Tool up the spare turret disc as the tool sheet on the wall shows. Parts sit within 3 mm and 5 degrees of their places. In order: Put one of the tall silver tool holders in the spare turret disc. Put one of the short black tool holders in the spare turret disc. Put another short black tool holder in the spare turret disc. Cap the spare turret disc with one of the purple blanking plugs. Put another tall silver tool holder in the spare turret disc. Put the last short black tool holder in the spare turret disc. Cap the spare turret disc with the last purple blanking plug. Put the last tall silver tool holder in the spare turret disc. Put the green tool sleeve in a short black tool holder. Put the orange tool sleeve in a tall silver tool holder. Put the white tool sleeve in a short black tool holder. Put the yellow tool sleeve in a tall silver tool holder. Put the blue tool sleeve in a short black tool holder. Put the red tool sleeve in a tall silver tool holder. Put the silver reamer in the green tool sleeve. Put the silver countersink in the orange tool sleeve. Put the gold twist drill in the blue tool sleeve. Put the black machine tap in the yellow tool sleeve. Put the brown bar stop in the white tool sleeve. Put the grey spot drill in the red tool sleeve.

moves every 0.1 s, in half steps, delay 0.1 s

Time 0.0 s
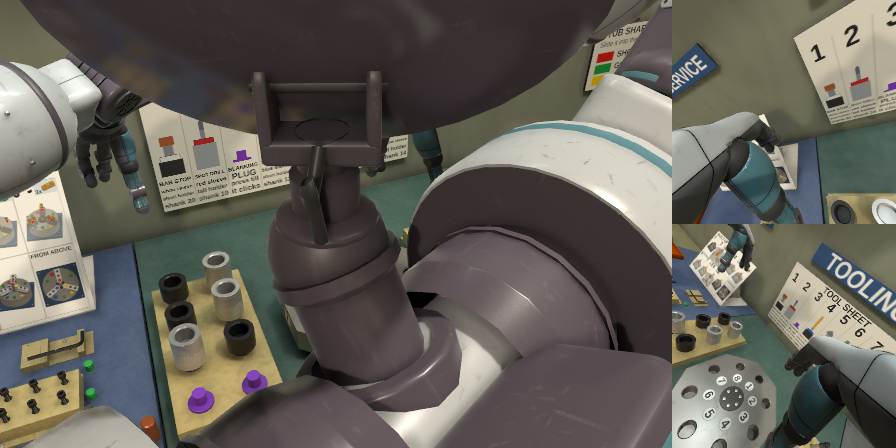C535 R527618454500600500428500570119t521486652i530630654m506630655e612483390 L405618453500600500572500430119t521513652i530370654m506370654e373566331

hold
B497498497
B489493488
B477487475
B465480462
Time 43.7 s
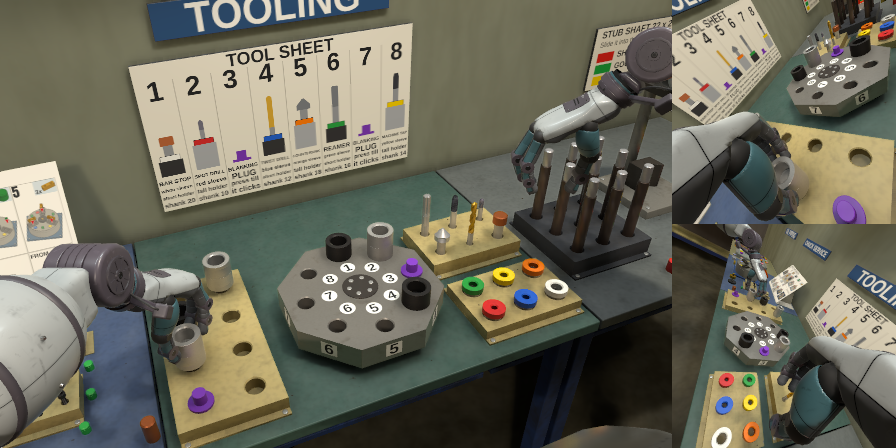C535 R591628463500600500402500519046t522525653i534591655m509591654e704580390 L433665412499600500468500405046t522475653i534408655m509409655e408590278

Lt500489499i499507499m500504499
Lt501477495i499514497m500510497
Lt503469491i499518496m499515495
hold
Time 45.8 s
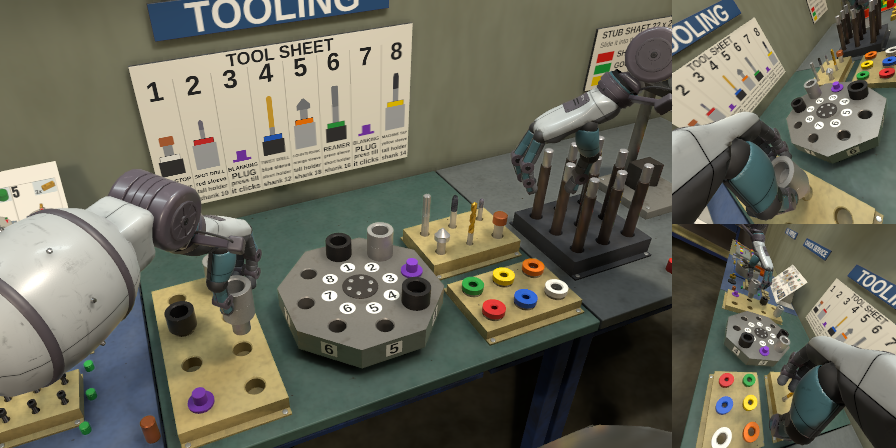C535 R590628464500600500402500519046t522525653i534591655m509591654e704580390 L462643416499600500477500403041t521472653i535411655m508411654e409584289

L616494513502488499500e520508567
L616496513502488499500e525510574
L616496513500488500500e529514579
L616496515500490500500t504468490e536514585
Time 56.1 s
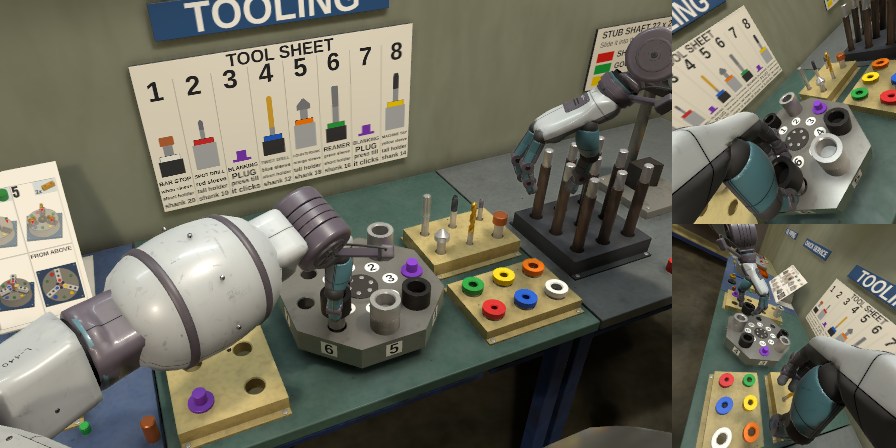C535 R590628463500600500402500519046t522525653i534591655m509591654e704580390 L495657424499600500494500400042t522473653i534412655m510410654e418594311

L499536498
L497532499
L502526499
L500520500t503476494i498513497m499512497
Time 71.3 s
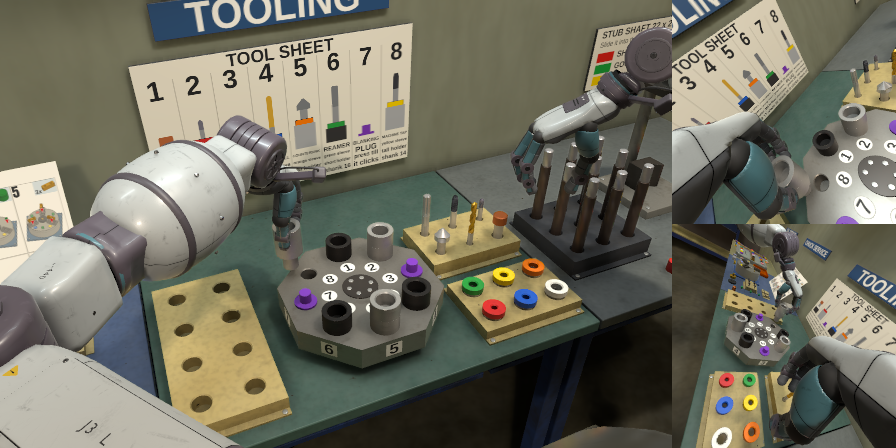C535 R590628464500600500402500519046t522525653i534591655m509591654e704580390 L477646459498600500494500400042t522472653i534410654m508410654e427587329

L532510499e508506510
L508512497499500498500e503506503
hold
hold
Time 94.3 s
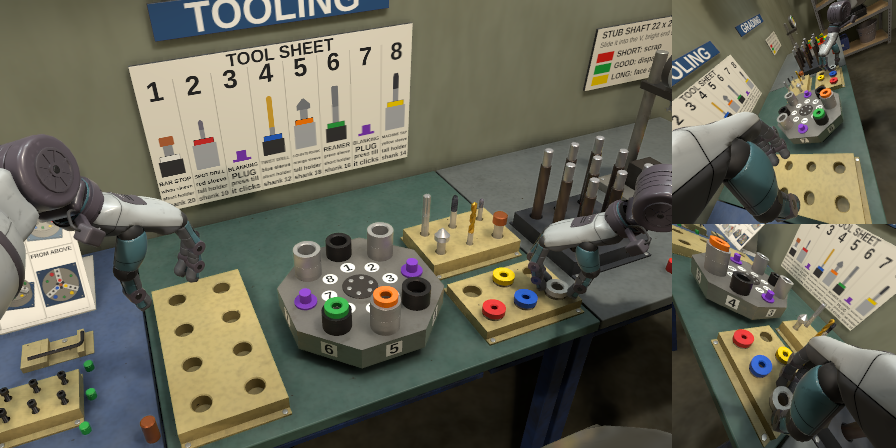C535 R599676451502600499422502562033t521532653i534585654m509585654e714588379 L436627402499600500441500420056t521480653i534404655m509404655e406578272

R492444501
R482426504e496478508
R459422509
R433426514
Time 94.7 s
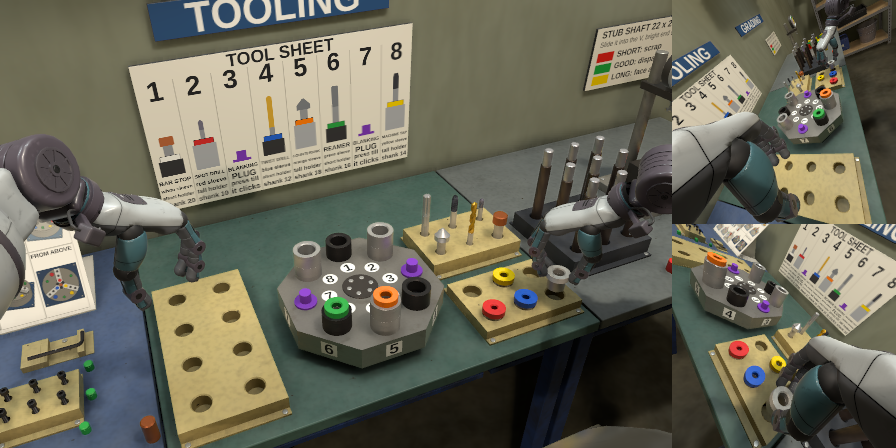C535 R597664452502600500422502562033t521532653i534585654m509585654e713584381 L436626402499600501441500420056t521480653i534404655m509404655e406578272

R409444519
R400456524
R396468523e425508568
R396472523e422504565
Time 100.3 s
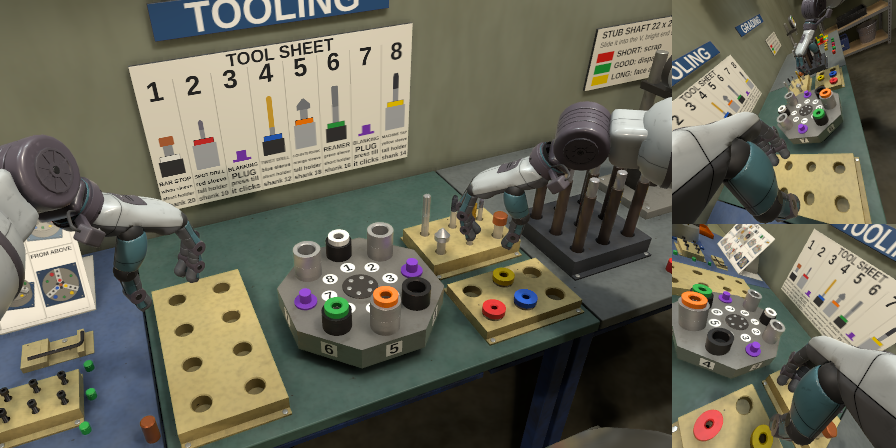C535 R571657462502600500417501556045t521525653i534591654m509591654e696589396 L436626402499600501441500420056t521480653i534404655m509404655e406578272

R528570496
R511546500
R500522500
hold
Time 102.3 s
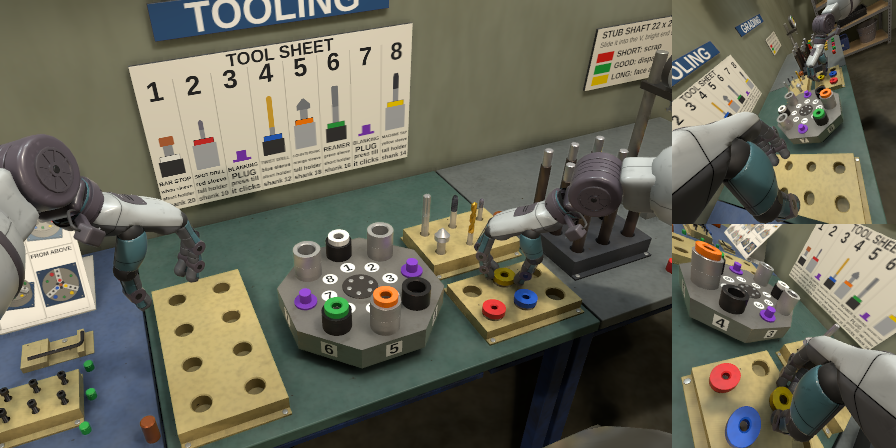C535 R577677461501600499416501555033t522531653i534585654m508584654e696594394 L436626402499600501441500420056t521480653i534404655m509404655e406578272

R498484501t501516496i499492498
R498468501t501518496i499491498m500490497
R497452499t501520495i499490498m500489497
R491428499t501522494i498489497m500488496
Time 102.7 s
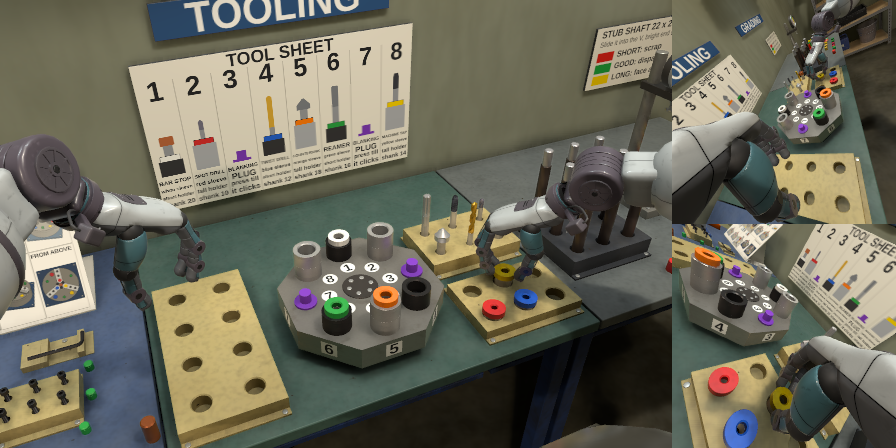C535 R576672461501600500416501555032t522532653i534584654m508584654e697593394 L436626402499600500441500420056t521480653i534404655m509404655e406578272

R478410499e495468510
R455402500e479470523
R430410500e456476537
R408432498e438490546
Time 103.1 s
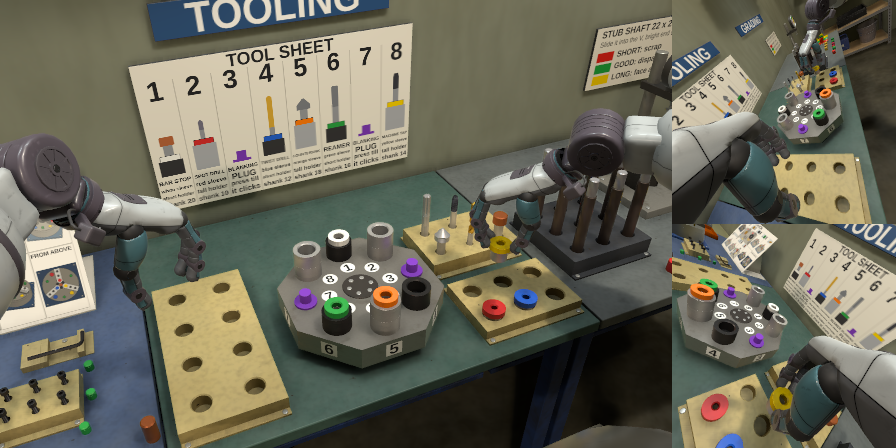C535 R568653461501600500416501555032t522532653i534584654m508584654e693588398 L436626402499600500441500420056t521480653i534404655m509404655e406578272

R393448499e423494552
R386466497e411500554
R382476499500500500500e406502552
R382484499e402506547
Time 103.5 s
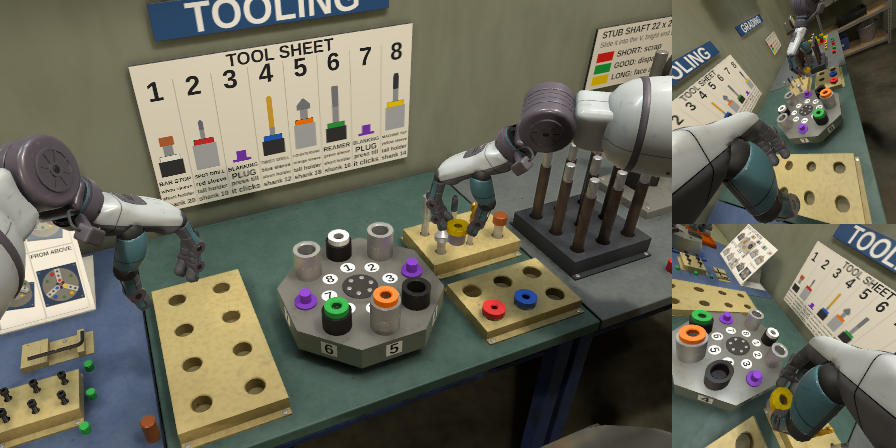C535 R545646460502600499416502555032t522532653i534584654m508584654e675587409 L436627402499600500441500420056t521480653i534404655m509404655e406578272

R382484499e399500544
R382486497e397502538
R382486497e395500534
R382486497e393498529
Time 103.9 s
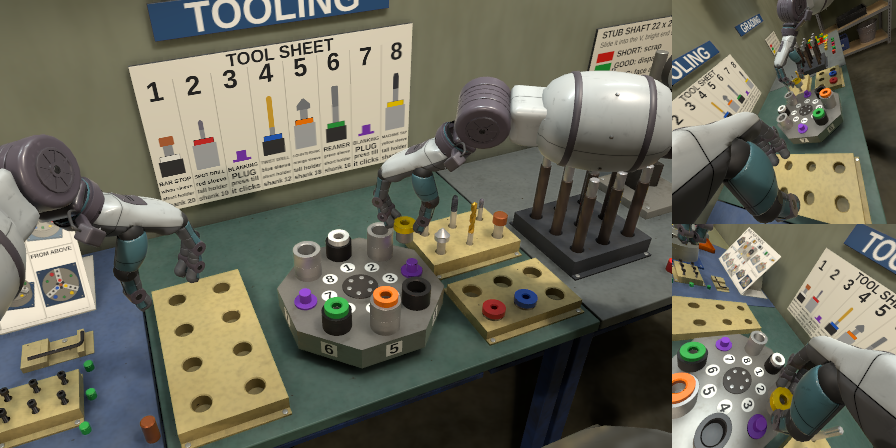C535 R521643460502600499416502555032t522532653i534584654m508584654e654587417 L436626402499600501441500420056t521480653i534404655m509404655e406578272

R382488499e389500524
R382486499e387498518
R382488499e388496514
R386498497e392498508
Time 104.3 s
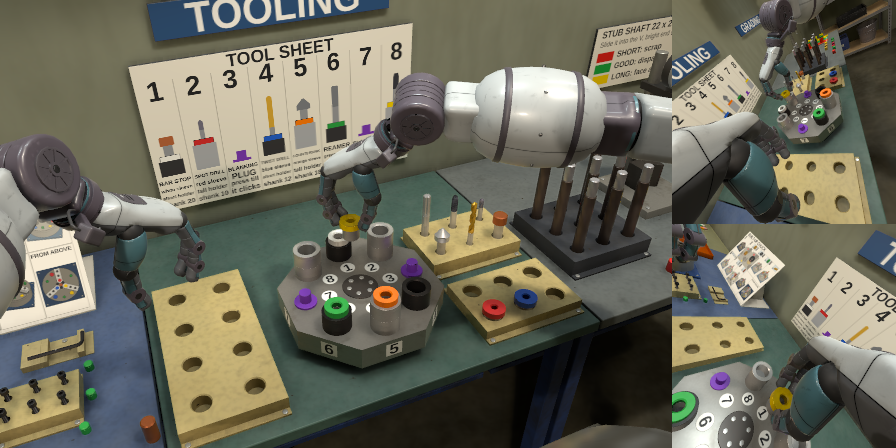C535 R496641459502600499416502555032t522532653i534584654m508584654e630587421 L436626402499600500441500420056t521480653i534404655m509404655e406578272

R399512497e398508501
R434524499e437510498
R472530500501500502500
R498522501
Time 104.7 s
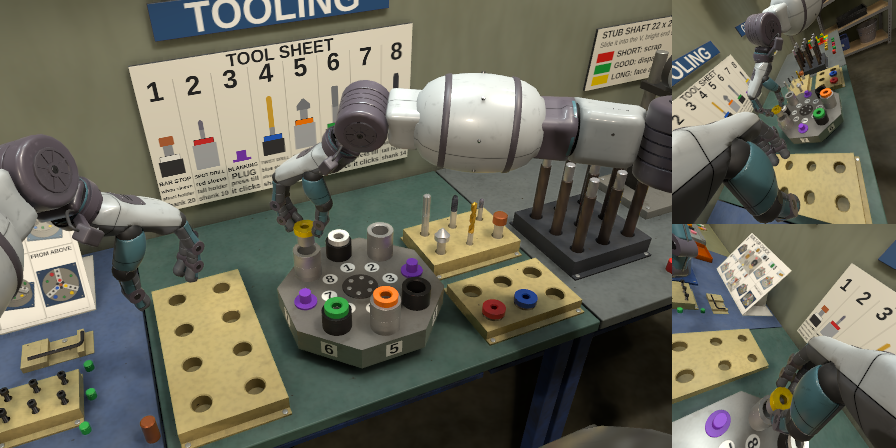C535 R481645459502600499416502555032t522532653i534584654m508584654e615589421 L435627402499600500441500420056t521480653i534404655m509404655e406578272

hold
hold
hold
Rt500522494
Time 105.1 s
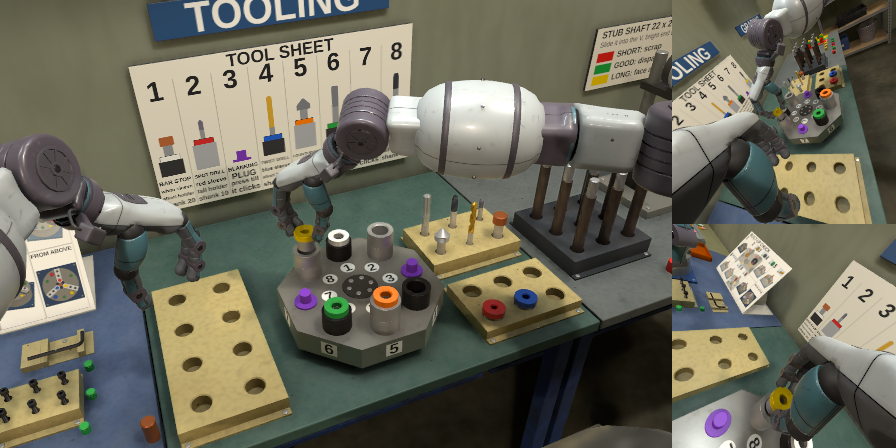C535 R481646459501600499416502555032t522532653i534584654m508584654e616589421 L436626402499600501441500420056t521480653i534404655m509404655e406578272

hold
R501502502
R501510504
R501520502502500499500
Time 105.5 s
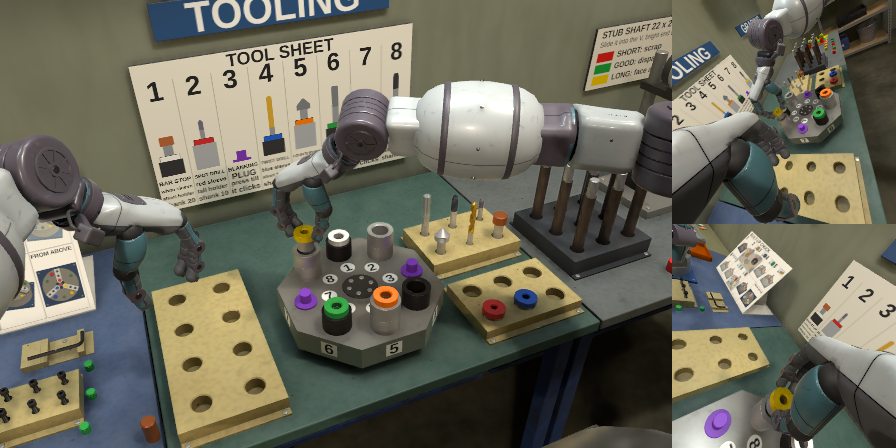C535 R481647459501600499416501555032t521532653i534584654m508584654e616590420 L436626402499600501441500420056t521480653i534404655m509404655e406578272

R501528502
R500528500
R500526500
R500518500t500511498i499495499m500494498
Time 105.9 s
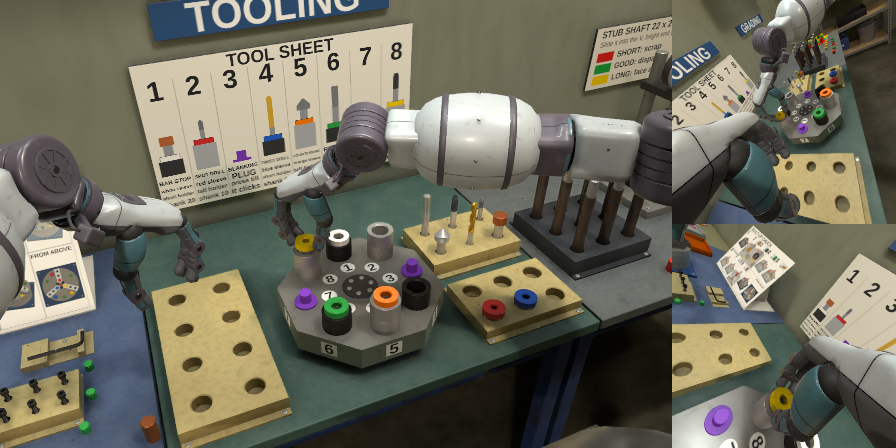C535 R481653459502600500416501555032t521532653i534584654m508584654e615593420 L436627402499600500441500420056t521480653i534404655m509404655e406578272

R500510500t501500500i500499500m500499500
R502508499t500500499i500501500m500501500
Rt500500499i500501500
Ri500502500m500502501
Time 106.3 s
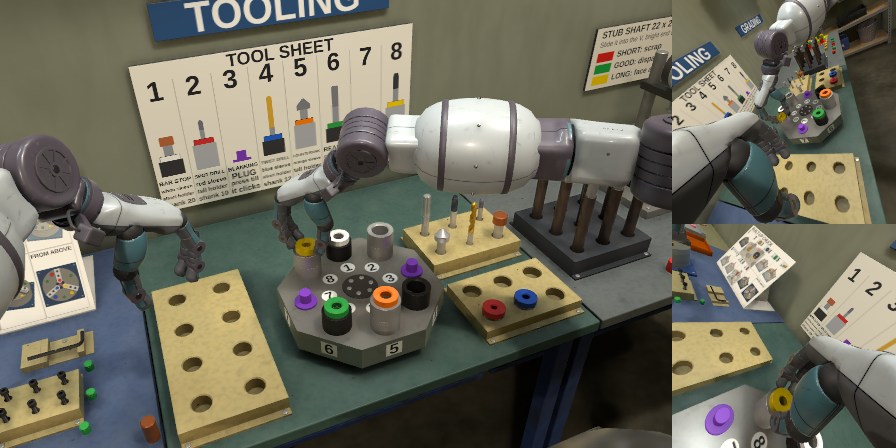C535 R481654459501600501416501555036t522528653i534585654m508584653e616594420 L436626402499600501441500420056t521480653i534404655m509404655e406578272

R501506502t499500500m500503501
Rt499497500i500505500m500508501
Rm500510501
R500496500t500497500m501510501
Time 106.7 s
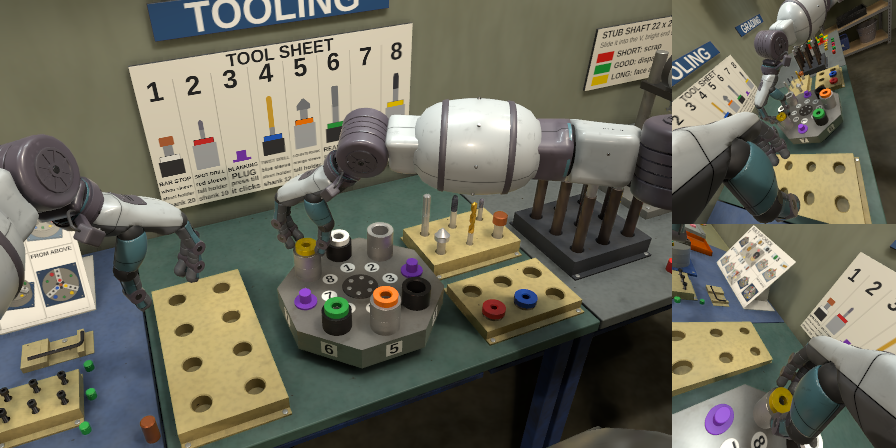C535 R481654459501600500416501555043t521526653i534589654m508590654e616594420 L436626402499600501441500420056t521480653i534404655m509404655e406578272

R500470500m501502500
R516450498t501500500i500501500m500498500e519470506
R548446493e551468507
R582462487e584478503
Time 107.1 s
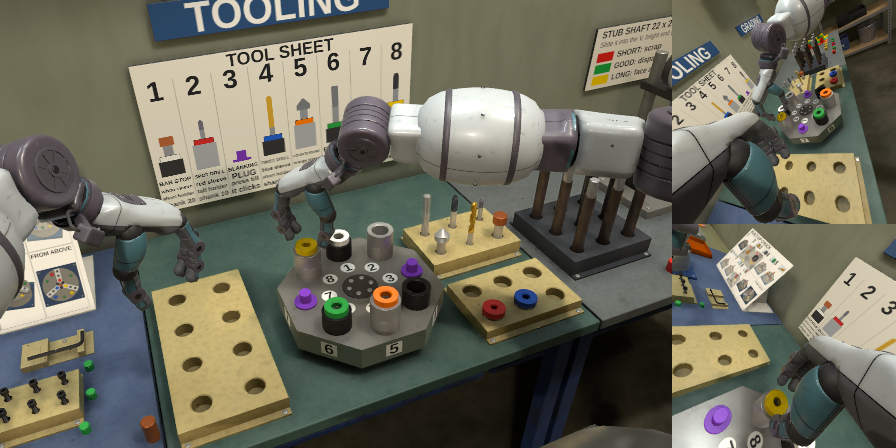C535 R485646459502600501416501555046t521525653i534591654m509591654e620589421 L435627402499600501441500420056t521480653i534404655m509404655e406578272

R603490484e603496496
R612512485e611506489
R615526483e613508484
R613528484
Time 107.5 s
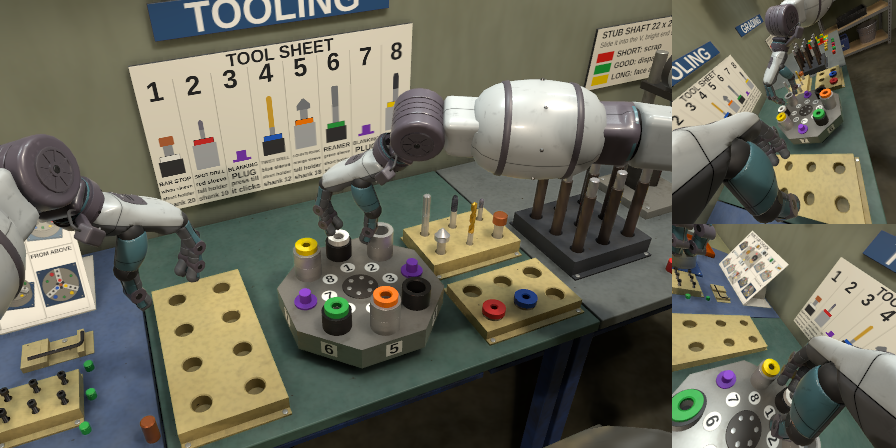C535 R507647456501600501416501555045t522525653i534591654m509591654e643589419 L436626402499600501441500420056t521480653i534404655m509404655e406578272

R613528482
R613526482
R615528481e606502463
R615528483e603494460
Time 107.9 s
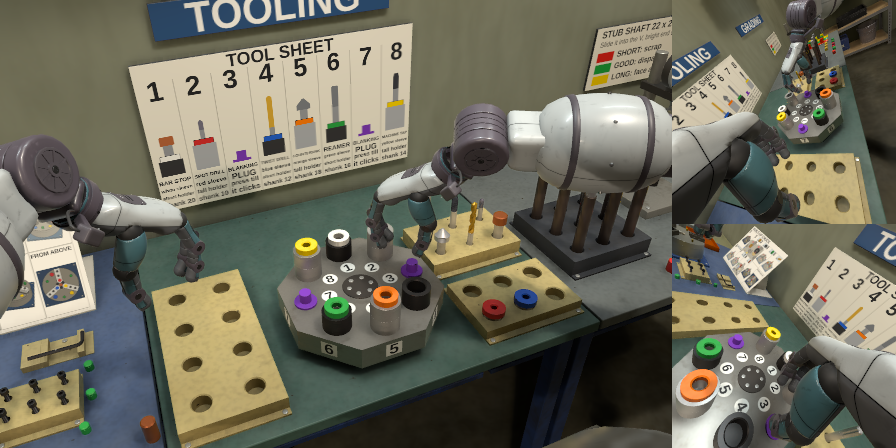C535 R530652452501600501416501555045t522525653i534591654m509591654e665591413 L436626402499600501441500420056t521480653i534404655m509404655e406578272

R613528484
R613528482
R613528484
R613526484
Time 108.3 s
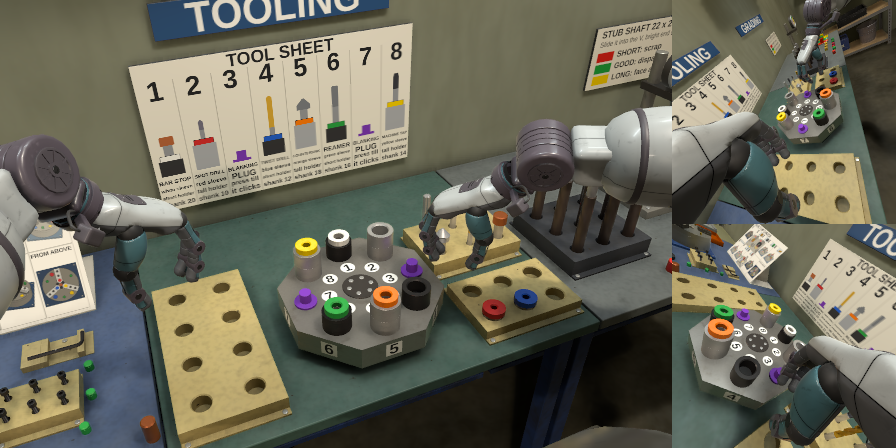C535 R554658449501600500416501555045t522525653i534591654m509591654e686591402 L436626402499600501441500420056t521480653i534404655m509404655e406578272

R613528484e585482441
R609528483499500498500
R603534485
R582538487
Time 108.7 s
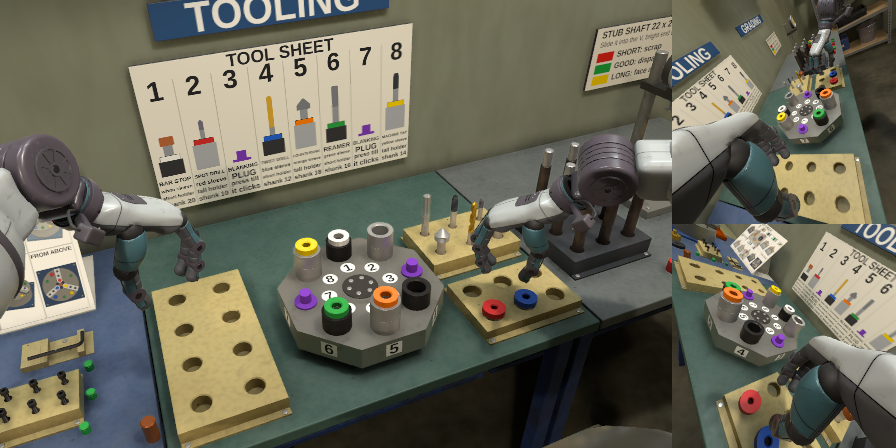C535 R577664446502600500416501555045t522525653i534591654m509591654e703588390 L436626402499600501441500420056t521480653i534404655m509404655e406578272

R547536493
R516530498
hold
hold
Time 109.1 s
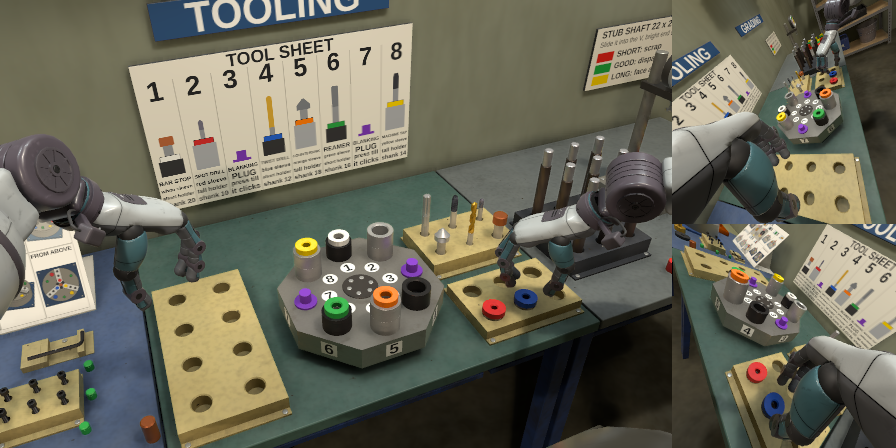C535 R583670445502600500416501555045t522525653i534591654m509591654e707589386 L436627402499600501441500420056t521480653i534404655m509404655e406578272

hold
hold
R499518498
R499536498i500499500m500499500
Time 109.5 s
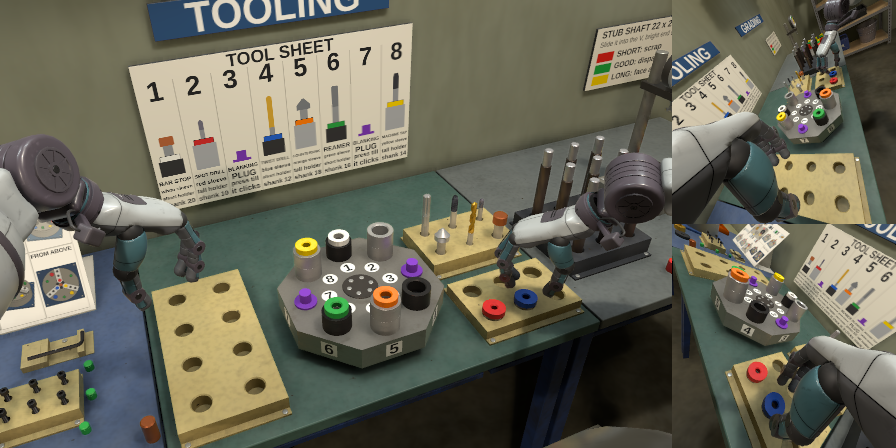C535 R583670445502600500416502555045t522525653i534591654m509591654e707589386 L436626402499600501441500420056t521480653i534404655m509404655e406578272

R499542498t500504500i500496500m500496500
R500530500m500496500
R500516500501500502500i500496500m500496500
Rt500503500i500501500m500496500
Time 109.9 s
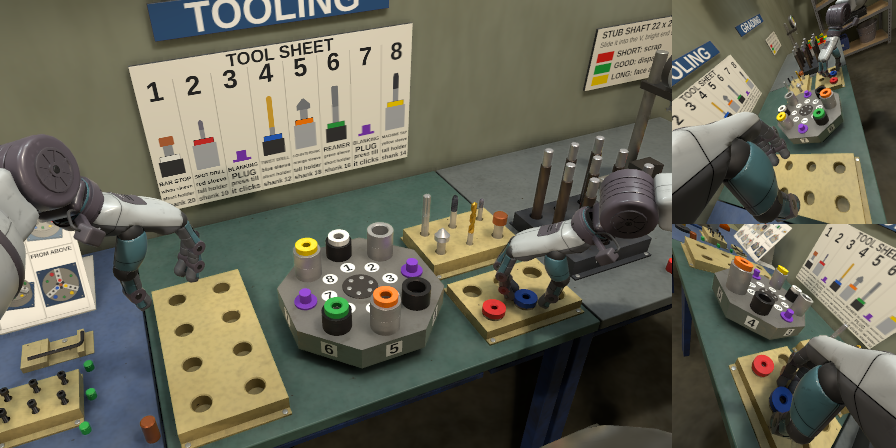C535 R583677445502600500416501555038t522529653i534587654m509587654e706592387 L436627402499600501441500420056t521480653i534404655m509404655e406578272

R502500499i500501500m500496500
Rt500499500i500499500m501500500
Rt500506499i499495499m500497499
Rt501513497i499492498m500493497
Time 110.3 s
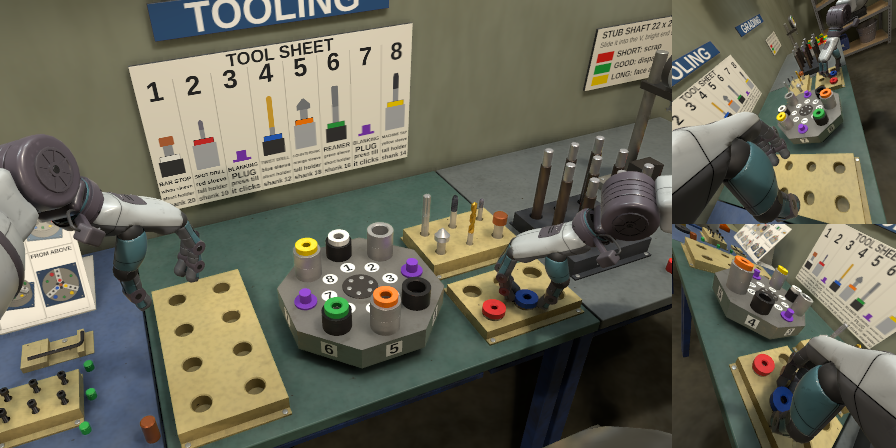C535 R583677445501600500416501555036t522530653i534586654m509586655e706592386 L436626402499600501441500420056t521480653i534404655m509404655e406578272

Rt501519496i499490498m499491497
Rt501513497i499493499m500493498
R500498500t500513497i499493499m500493498
R498494501
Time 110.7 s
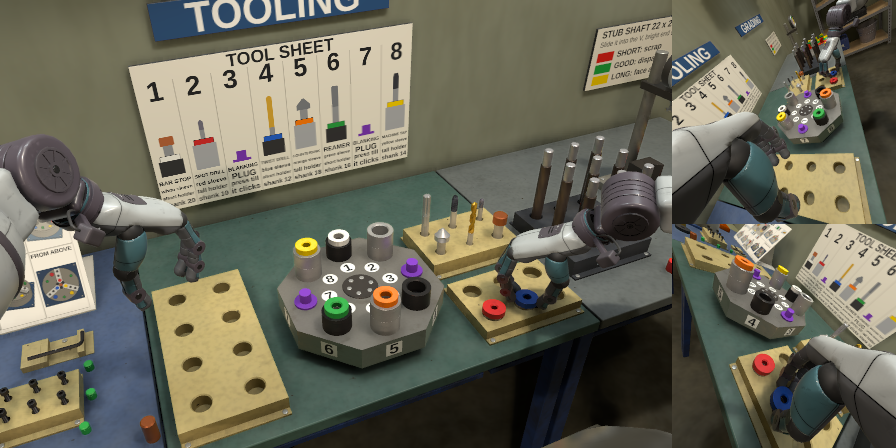C535 R583677445501600500416501555033t522532652i534585654m509585654e706592386 L436626402499600501441500420056t521480653i534404655m509404655e406578272

R498486501m500492498
R500474500t501514497i499492498
R499464498t501517496i499491498m500491497
R493444498t501519495i499490497m500490496e504478500
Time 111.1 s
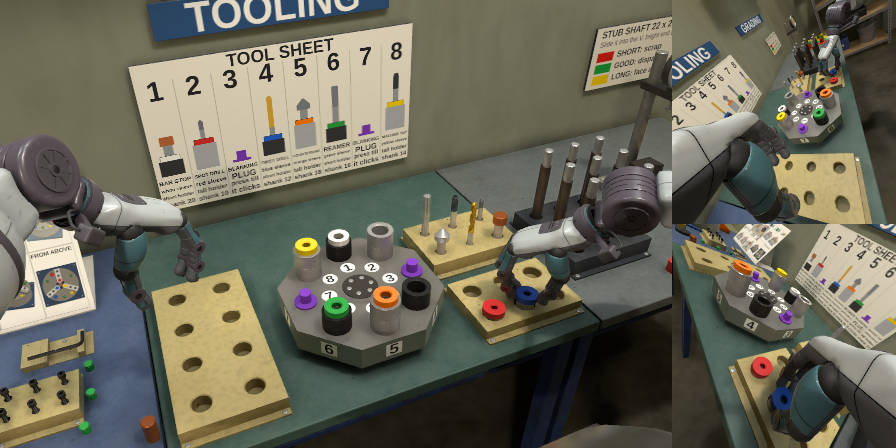C535 R583673445501600500416501555033t522532653i534585654m509585654e707590386 L436626402499600501441500420056t521480653i534404655m509404655e406578272

R482430498t501520495m500489496e496476508
R458422496t501522494i498489497m500488496e482482521
R433432491e464492537
R413444489e444498550
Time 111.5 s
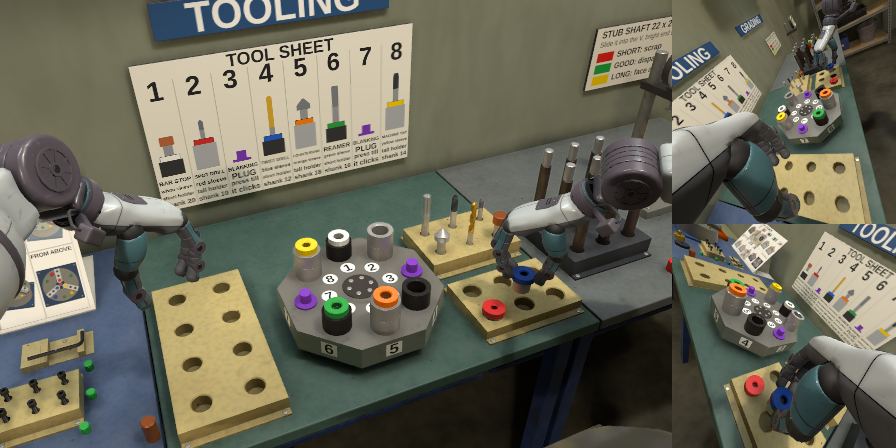C535 R575659444501600500416501555032t522531653i534584654m509584654e703587390 L436627402499600500441500420056t521480653i534404655m509404655e406578272

R402458487
R397470487
R396474485
R396476485e418506554
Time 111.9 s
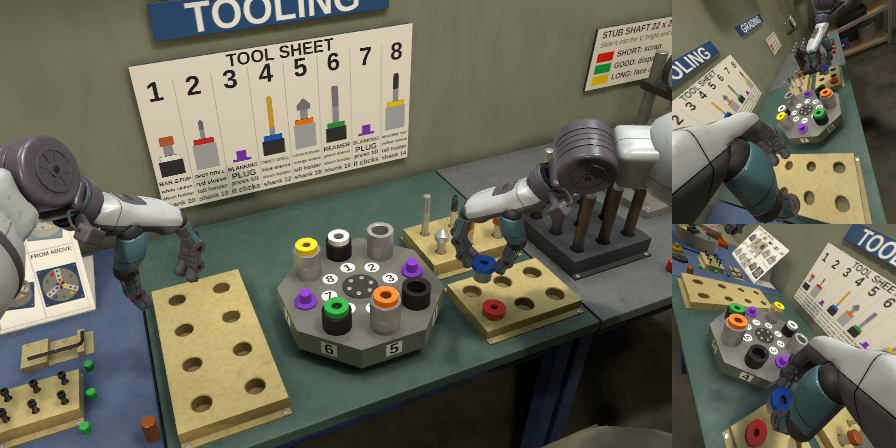C535 R555652441502600500416501555032t522531653i534584654m509584654e689589401 L436627402499600500441500420056t521480653i534404655m509404655e406578272

R397478487e414504551
R402482489e414506544
R412490488e422508537
R441504490
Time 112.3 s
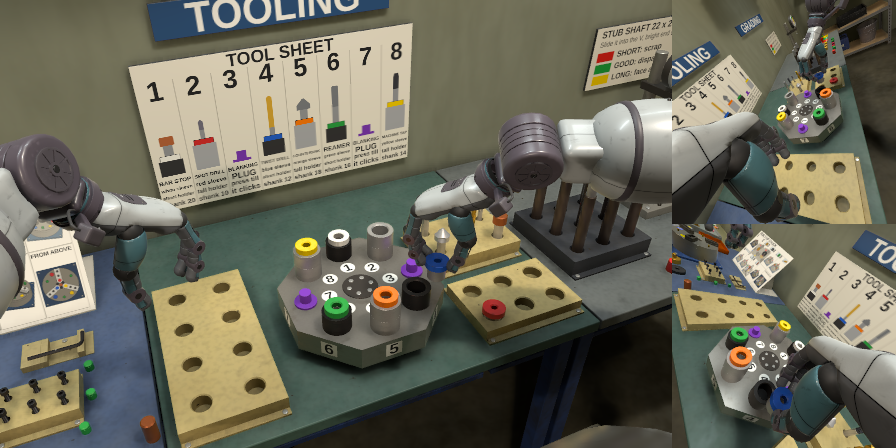C535 R534649438502600500416502555032t522531653i534584654m509584654e671590410 L436626402499600501441500420056t521480653i534404655m509404655e406578272

R471516496
R491510499
R500504500
hold
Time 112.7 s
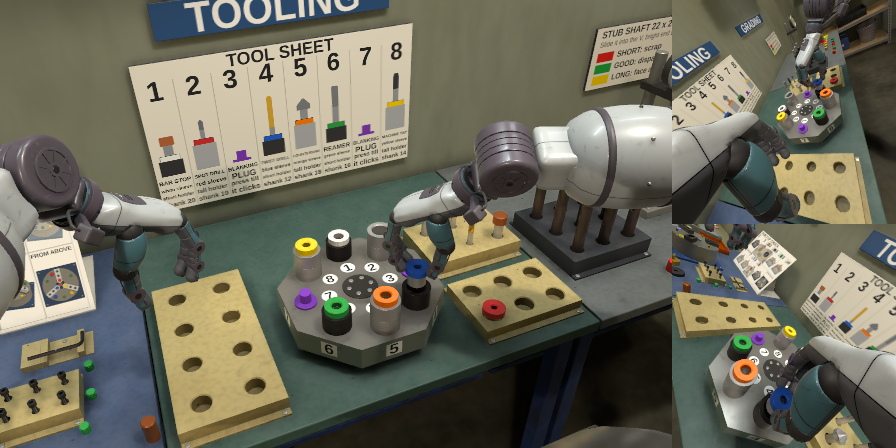C535 R530651438501600500416501555032t522531653i534584654m509584654e667592412 L436626402499600501441500420056t521480653i534404655m509404655e406578272

hold
R500506500
R501516502
R501528502
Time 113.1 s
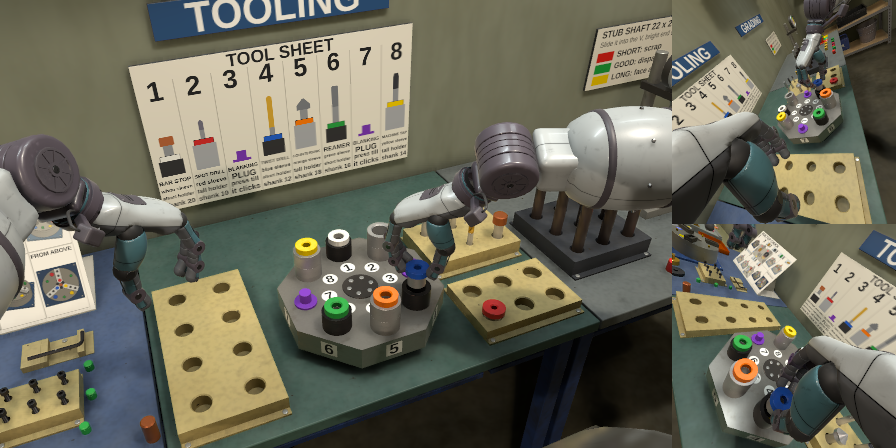C535 R530653438501600500416501555032t522531653i534584654m509584654e667593412 L436627402499600501441500420056t521480653i534404655m509404655e406578272

R501534502
R500532500
R501526497t501517496i499492498m499492497
R499516498t500506499i500497499m500497499
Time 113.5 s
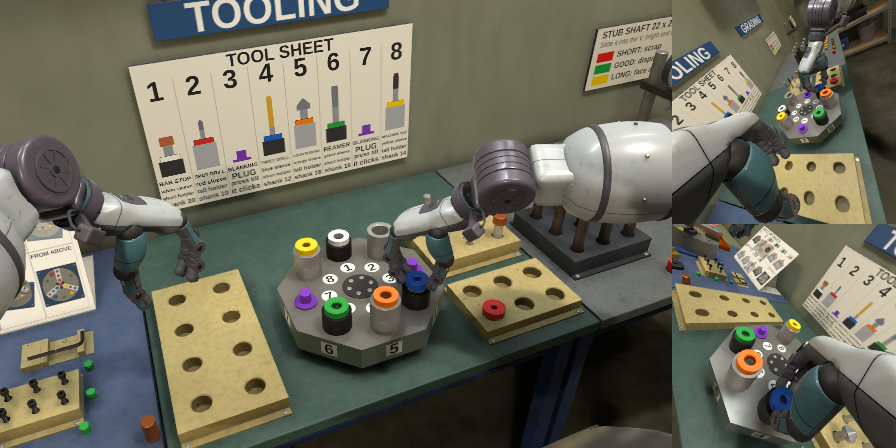C535 R531659438501600500416501555033t522531653i534584654m509584654e667596411 L436627402499600500441500420056t521480653i534404655m509404655e406578272

Rt500499500i500501500m500501500
R502506499
Ri500501500m500502501
Rt500500499i500501500
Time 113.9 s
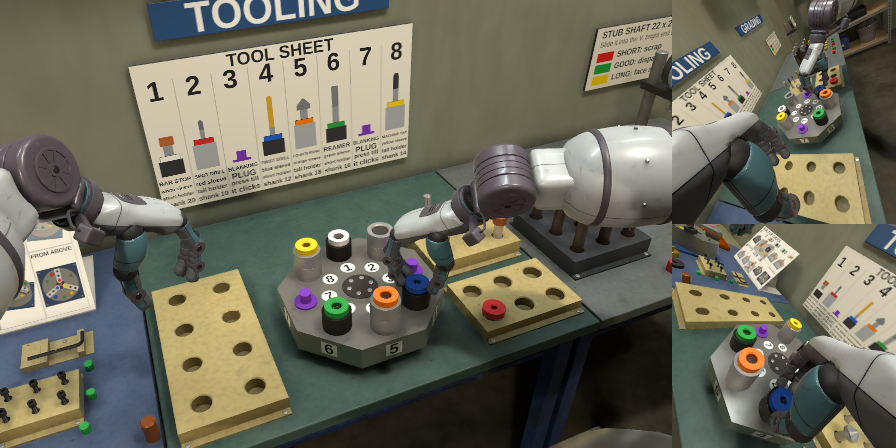C535 R531660438501600501416500555036t522529653i534585654m509584653e667596411 L436626402499600501441500420056t521480653i534404655m509404655e406578272

R500506500t500498500i500503500m501505501
Rt500497500i500504500m501507501
R500502500i500502500m501507501
R500484500t500499500m500507502e499484503
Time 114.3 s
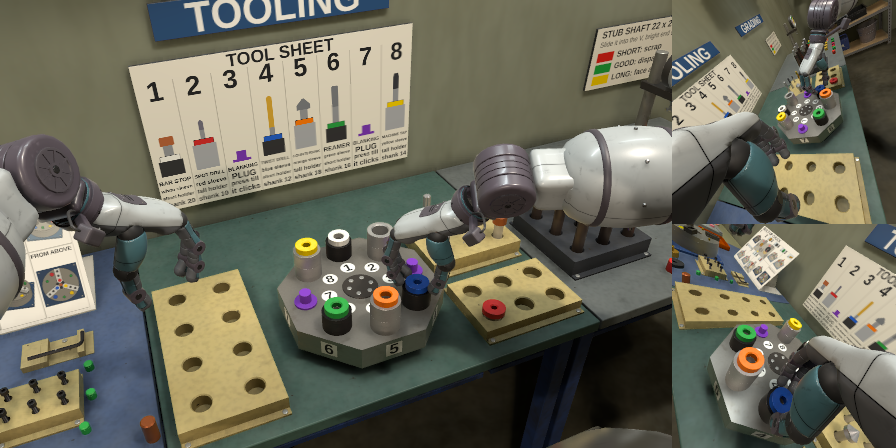C535 R531660438501600501416501555042t522526653i534589654m509588653e667596411 L436626402499600501441500420056t521480653i534404655m509404655e406578272

R506462500e505474502
R534448500i500501500m500501500e533468492
R570458498m500499500e564472476
R596482501t500499501i500502501e585478460
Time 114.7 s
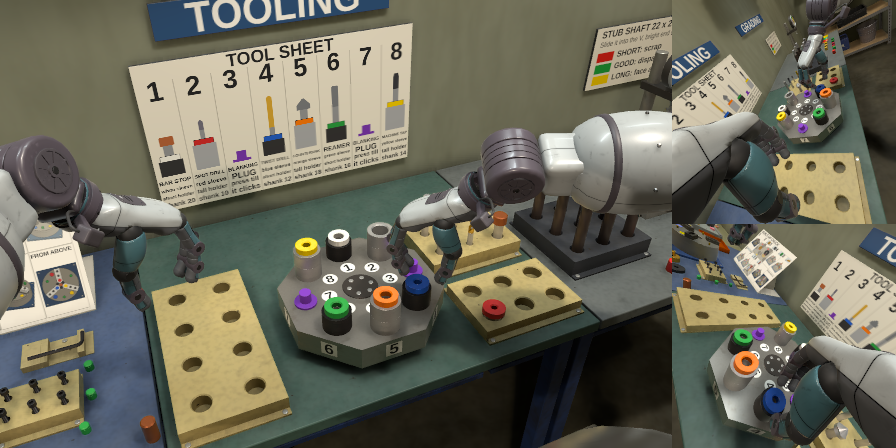C535 R537652438501600501416501555044t522526653i534589654m509592655e674591409 L435627402499600500441500420056t521480653i534404655m509404655e406578272

R607510501e593486451
R609536500
R601552501
R580566503
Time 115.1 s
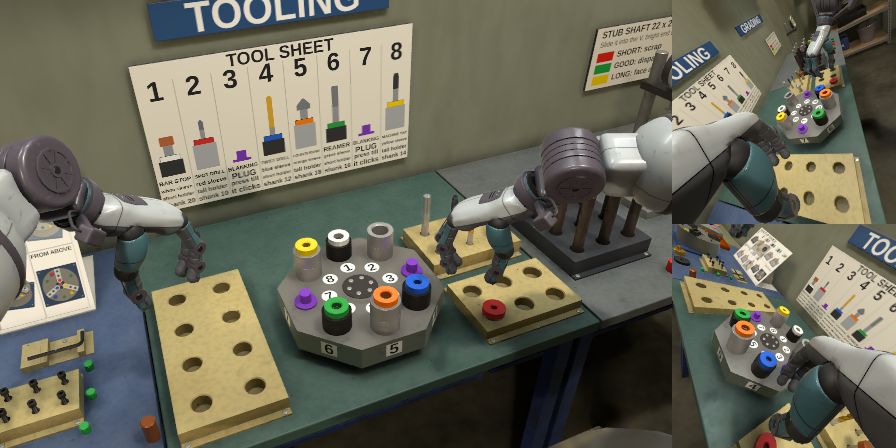C535 R559657438501600500416501555046t522525654i534591655m509591655e693590398 L436626402499600501441500420056t521480653i534404655m509404655e406578272

R558578502
R532568501
R511548500
R500522500e496502501
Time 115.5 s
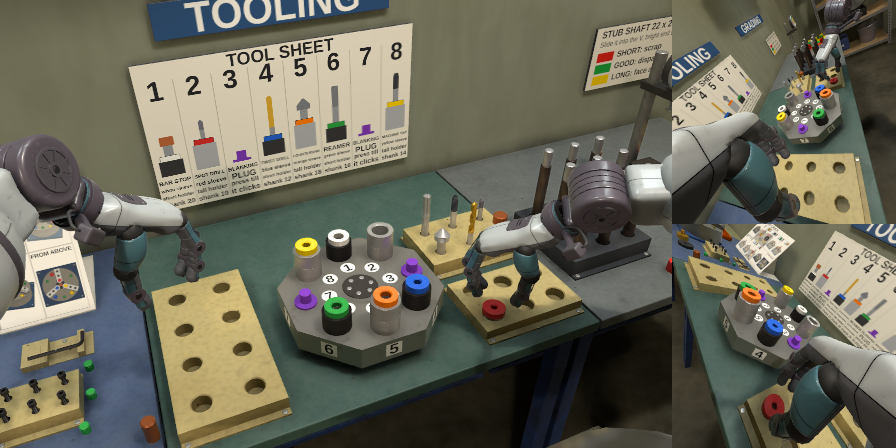C535 R567670439501600500416501555046t522525654i534591655m509591655e698594394 L436626402499600501441500420056t521480653i534404655m509404655e406578272

R500508500
hold
hold
R499514498
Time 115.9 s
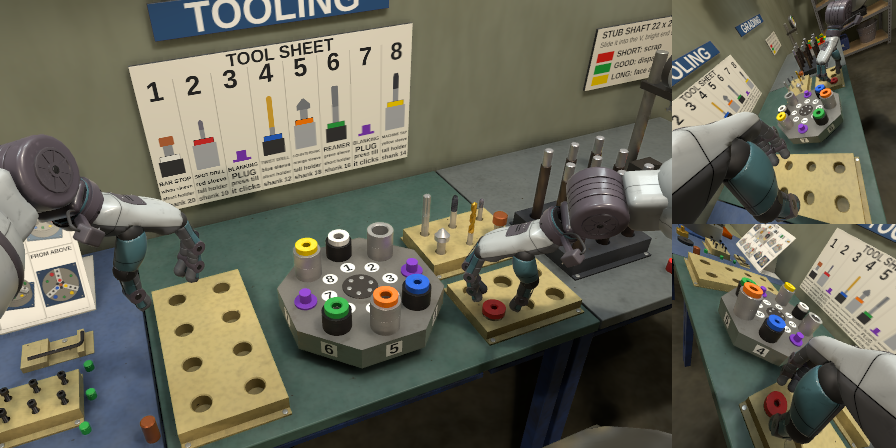C535 R567671439501600500416501555046t522525654i534591655m509591655e697593394 L436626402499600501441500420056t521480653i534404655m509404655e406578272

R499528498t500503500i500497500m500498500
R499532498497502499500t500506500i500494500m500494500
R500524500t500506500i500494500
R500514500500500500500t500505500i500497500m500494500
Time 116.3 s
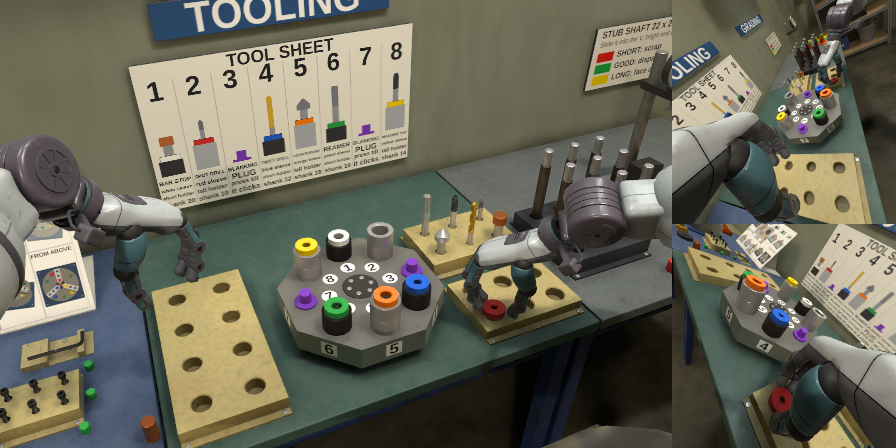C535 R567676438502600499417502555037t522530654i534586655m509587655e697595394 L436626402499600501441500420056t521480653i534404655m509404655e406578272

Rt500501499m500499499
R500502500t500509498i499494499m499495498
Rt501518496i499490498m499491497
Rt502524494i498487497m499488496
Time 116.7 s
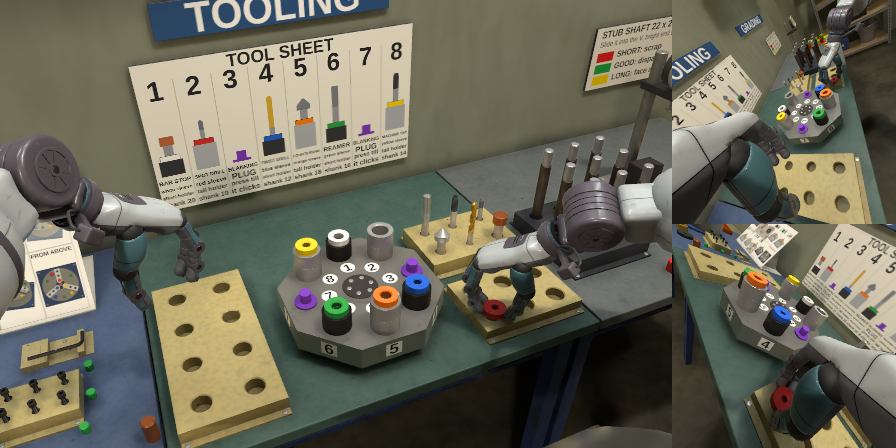C535 R567677438501600499417502555033t522531653i534584655m509586654e696596394 L436626402499600501441500420056t521480653i534404655m509404655e406578272

hold
Rt502524493i498487496m500488496
hold
R500498500
R500492500
